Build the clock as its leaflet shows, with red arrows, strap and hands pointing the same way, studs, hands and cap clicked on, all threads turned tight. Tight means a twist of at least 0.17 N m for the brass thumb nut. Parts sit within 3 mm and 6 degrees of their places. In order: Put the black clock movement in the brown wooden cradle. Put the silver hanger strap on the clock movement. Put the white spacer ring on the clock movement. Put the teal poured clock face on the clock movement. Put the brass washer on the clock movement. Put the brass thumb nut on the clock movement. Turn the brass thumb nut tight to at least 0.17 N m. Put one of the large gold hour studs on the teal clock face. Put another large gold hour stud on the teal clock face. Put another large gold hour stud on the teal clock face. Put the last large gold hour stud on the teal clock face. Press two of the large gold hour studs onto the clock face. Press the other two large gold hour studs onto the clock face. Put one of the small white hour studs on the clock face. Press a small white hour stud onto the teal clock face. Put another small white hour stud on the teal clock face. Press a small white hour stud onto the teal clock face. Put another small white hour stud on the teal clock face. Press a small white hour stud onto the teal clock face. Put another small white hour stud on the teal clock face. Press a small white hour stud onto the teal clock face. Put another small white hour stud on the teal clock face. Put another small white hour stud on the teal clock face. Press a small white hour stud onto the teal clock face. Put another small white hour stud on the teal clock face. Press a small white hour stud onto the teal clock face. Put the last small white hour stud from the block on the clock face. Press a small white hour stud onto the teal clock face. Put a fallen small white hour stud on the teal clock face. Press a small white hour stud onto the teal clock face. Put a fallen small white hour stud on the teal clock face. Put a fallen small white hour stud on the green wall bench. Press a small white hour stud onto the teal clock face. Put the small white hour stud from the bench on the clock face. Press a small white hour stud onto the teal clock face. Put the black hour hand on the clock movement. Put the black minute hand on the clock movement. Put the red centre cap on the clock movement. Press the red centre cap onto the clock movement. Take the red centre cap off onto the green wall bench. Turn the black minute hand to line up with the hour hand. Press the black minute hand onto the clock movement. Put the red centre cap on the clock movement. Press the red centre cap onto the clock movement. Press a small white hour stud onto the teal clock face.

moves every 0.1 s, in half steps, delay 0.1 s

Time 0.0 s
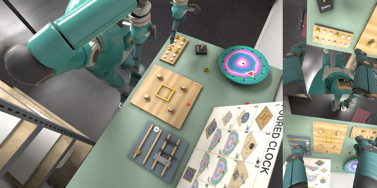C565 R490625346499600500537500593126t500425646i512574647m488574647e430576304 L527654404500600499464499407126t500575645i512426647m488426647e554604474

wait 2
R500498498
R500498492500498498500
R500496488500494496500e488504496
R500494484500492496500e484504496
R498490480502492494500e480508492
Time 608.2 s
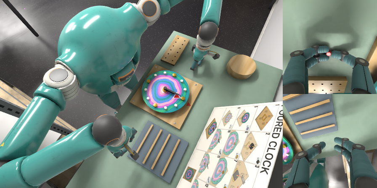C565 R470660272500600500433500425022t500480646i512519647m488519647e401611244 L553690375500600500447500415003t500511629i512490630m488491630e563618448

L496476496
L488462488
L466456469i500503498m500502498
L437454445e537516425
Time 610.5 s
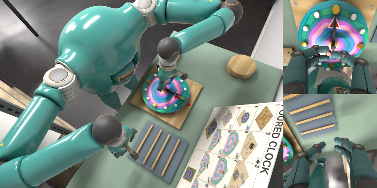C565 R470660272500600500433500425022t500480646i512519647m488519647e401610244 L511669337500600499447499415002t500511629i512491630m488492630e569621383

L498510486
L498508492
L498506498
L498508502
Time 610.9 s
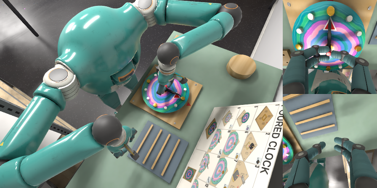C565 R470660272500600500433500425022t500480646i512519647m488519647e401610244 L510671334500600498447498415002t500511629i512491630m488492630e569623381

L496508504
L498506502
L500506500
Lt500499500i500502499m500500501
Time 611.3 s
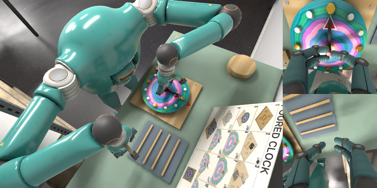C565 R470660272500600500433500425022t500480646i512519647m488519647e401610244 L510673335500600498447498415002t500511629i512491630m488492629e569624381

hold
hold
Li500501500
Lt500500499i500501500m500500499
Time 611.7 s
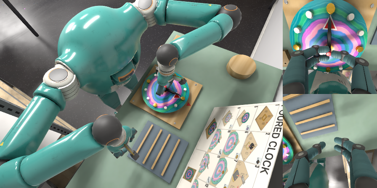C565 R470660272500600500433500425022t500480646i512519647m488519647e401610244 L510673335500600498447498415003t500511629i512491630m488492630e569624381

Lt500502500i500498500m500499499
Lt500503500i500497500m500497500
Lt500504500i500495500m500496500
Lm500496500
Lm500496500
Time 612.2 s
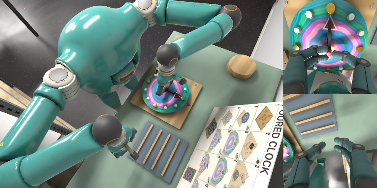C565 R470660272500600500433500425022t500480646i512519647m488519647e401610244 L510673335500600498447498415010t500515629i512487630m488489630e569624381

hold
Lt500501501m500497501
Li500499501
L502492498
L502478498
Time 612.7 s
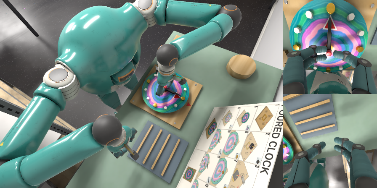C565 R470660272500600500433500425022t500480646i512519647m488519647e401610244 L510673335500600498447498415014t500516629i512485630m488485630e569624381

L504474504
L508484516502500500500
L510498520
L510506518502500500500
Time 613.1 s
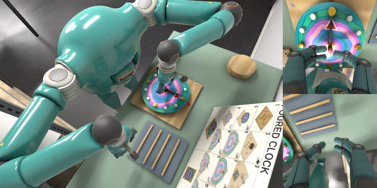C565 R470660272500600500433500425022t500480646i512519647m488519647e401610244 L511669336500600499447499415015t500517630i512485631m488485630e569621382

L508514512
L504520506
L500522504
L502528504
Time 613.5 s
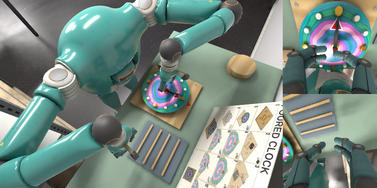C565 R470660272500600500433500425022t500480646i512519647m488519647e401610244 L512671338500600499447499415014t500516628i512485631m488485630e570623385

L502530506t500502504
hold
Lt500503507
Lt500503508
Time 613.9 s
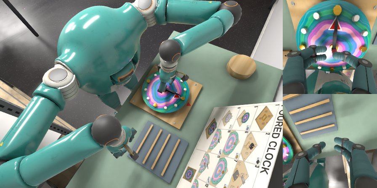C565 R470660272500600500433500425022t500480646i512519647m488519647e401610244 L512672337499600497447497415013t500515624i512485631m488485630e570624386

Lt500504509
Lt500505510
Lt500505511
Lt500506511
Lt500506512
L504516508t500519512i500490500m500490500
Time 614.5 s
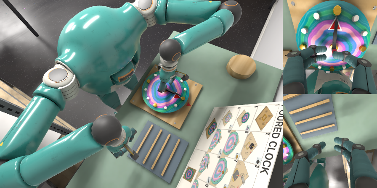C565 R470660272500600500433500425022t500480646i512519647m488519647e401610244 L512672338499600497447497415013t500514626i512485631m488485630e570624386

L504500508t500532512i500482502m500482502
L504478504t500542513i500479508m500479508
L502454492t500543510
L504440482t500518503
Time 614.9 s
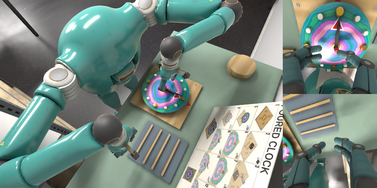C565 R470660272500600500433500425022t500480646i512519647m488519647e401610244 L513669339499600499447498415049t500536637i512470634m488470634e570622386

L508434474t500491498
L510446472t500484498
L508464478t500486497
L504480488
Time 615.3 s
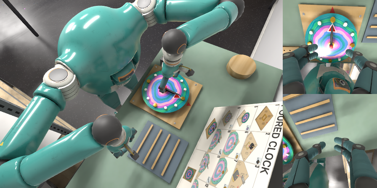C565 R470660272500600500433500425022t500480646i512519647m488519647e401610244 L514656334499600499447499415067t500546640i512463639m488462638e568615383

L500492494
L500498498
Lt500499500
L502500500500498500500
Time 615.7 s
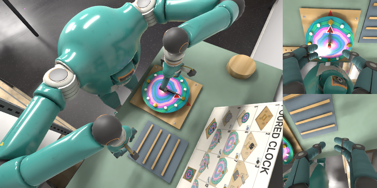C565 R470660272500600500433500425022t500480646i512519647m488519647e401610244 L514653332499600500447499415060t500540637i512463639m488462639e568614382

hold
hold
hold
R510498524 L516502514500502500500e504482528
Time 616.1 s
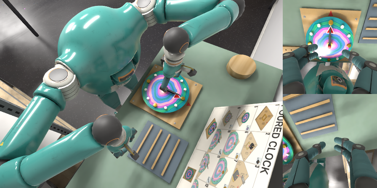C565 R470660272500600500433500425022t500480646i512519647m488519647e401610244 L515653332499600500447499415060t500539637i512463639m488462639e568614382

R523494550500498500500 L534504531500504500500e513478558
R537490579500494500500 L557506551500506500500e519490590
R548488601502492500500 L573510565500508500500
R552488611502492500500 L583508571500508500500
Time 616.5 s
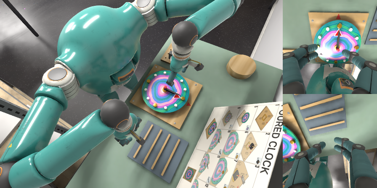C565 R476659285500600500435500424022t500480646i512519647m488519647e411609243 L524654340500600500444500417060t500539637i512463639m488462639e570611393

R552486611502492500500e628482524 L585508573502508500500
R552486611502490500500e629478538 L585508573502508500500
R552486611502492500500e623474550 L583508575500508500500
R552486611500492500500 L583508573500510500500
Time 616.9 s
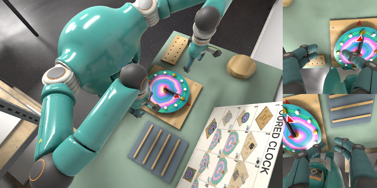C565 R487656309500600500441500419022t500480646i512519647m488519647e439606248 L542656356500600500440500420060t500539637i512463639m488462639e571614420

R550488611500492500500 L583510571500510500500
R550494607502492500500 L575508565500508498500
R548502603502492500500 L565506557500506498500
R541516591 L547504539
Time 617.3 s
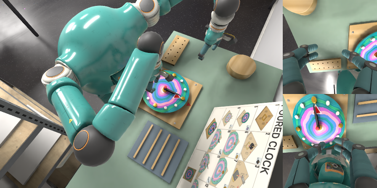C565 R498654333500600500445500416022t500480646i512519647m488519647e463601263 L559658371500600500435500424060t500539637i512463639m488462639e564612443

R533532580 L530504524502504500500
R527544566502498498500 L514502512
R523550554e537516541
R515550536
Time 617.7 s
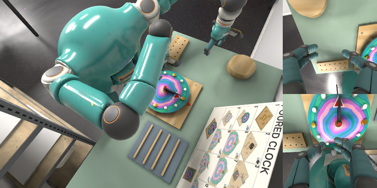C565 R505661349500600500447500415022t500480646i512519647m488519647e477603278 L565658376500600501433500426060t500539637i512463639m488462639e560611449

R506544520
R502538506 L500500498
R500530500
R500518500
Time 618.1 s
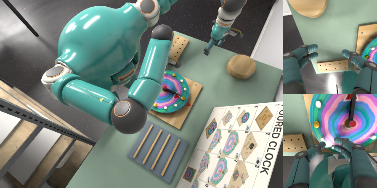C565 R507670353500600500447500415022t500480646i512519647m488519647e481607282 L565658376500600501433500426060t500539637i512463639m488462639e560611449

hold
R500500500
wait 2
R504506498
R508514496
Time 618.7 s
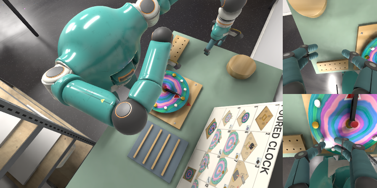C565 R507672353500600500447500415022t500480646i512519647m488519647e482608282 L565658376500600501433500426060t500539637i512463639m488462639e560611449

R506520498
R502520500
R498524498
R498528496
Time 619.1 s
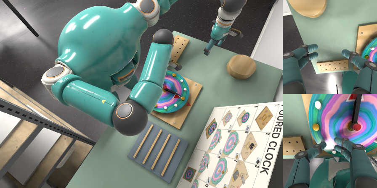C565 R508674353501600501447502415019t500483644i512519647m488519647e482610281 L565658376500600501433500426060t500539637i512463639m488462639e560611449

R498528496t500495503
hold
Rt500493504
Rt500492505
Rt500491505
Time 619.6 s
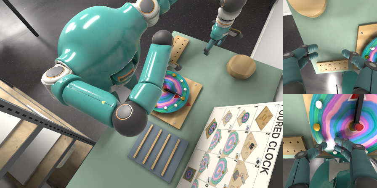C565 R508674353502600502447503415017t500485643i512519647m488519647e482610281 L564658376500600501433500426060t500539637i512463639m488462639e560611449

Rt500490506
Rt500489506
Rt500488506
Rt500488505
Rt500487505
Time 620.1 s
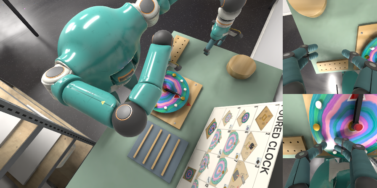C565 R508674353502600503447503415018t500484645i512519647m488519647e482610281 L564658376500600501433500426060t500539637i512463639m488462639e560611449

R498530496t500487505
R498532496t500486505
R498534496t500485505
hold
Rt500484505
R498534496t500484505
Rt500483505
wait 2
R498526498t500477505i500505500m500506500
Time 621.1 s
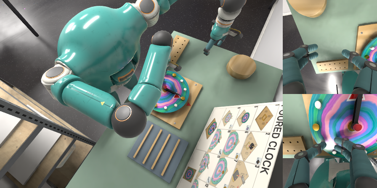C565 R508674353503600503447504415019t500482644i512519647m488519647e482610280 L564658376500600501433500426060t500539637i512463639m488462639e560611449

R498514498t500467503i500514500m500514500
R500498500t500459500i500518500m500518500
R502476502496500504500t500459499m500514500
R500450500t500493498
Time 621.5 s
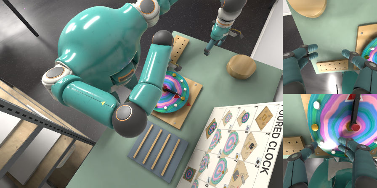C565 R508673352501600501447501415065t500451647i512533647m488532647e482610281 L565658376500600501433500426060t500539637i512463639m488462639e560611449

R498434494t500513500
R494438472t500518501
R489448446t500512500
R485466426
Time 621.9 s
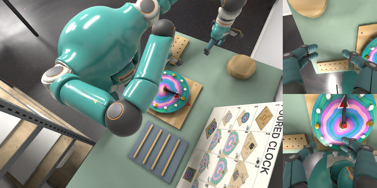C565 R507660348500600500447501415063t500457646i512537647m488537647e479604280 L565658376500600500433500426060t500539637i512463639m488462639e560611449

R483476414
R485482414e443494443
R487484426e447496451
R489488444498500500500
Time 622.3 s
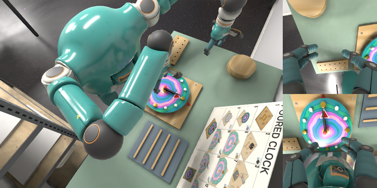C565 R504655331500600501447501415060t500461646i512537647m488537647e468602267 L565658376500600500433500426060t500539637i512463639m488462639e560611449

R493494464
R498498484
hold
hold
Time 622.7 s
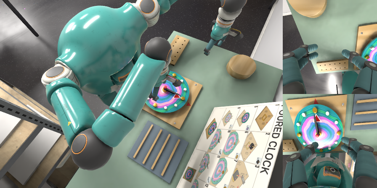C565 R502653324500600500447500415060t500461646i512537647m488537647e461602261 L565658376500600501433500426060t500539637i512463639m488462639e560610449

hold
hold
hold
hold
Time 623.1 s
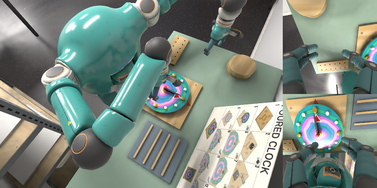C565 R502653324500600500447500415060t500461646i512537647m488537647e462602261 L565658376500600501433500426060t500539637i512463639m488462639e560610449

hold
hold
hold
hold
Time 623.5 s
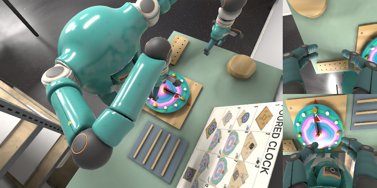C565 R502653324500600500447500415060t500461646i512537647m488537647e462602261 L565658376500600501433500426060t500539637i512463639m488462639e560610449

done
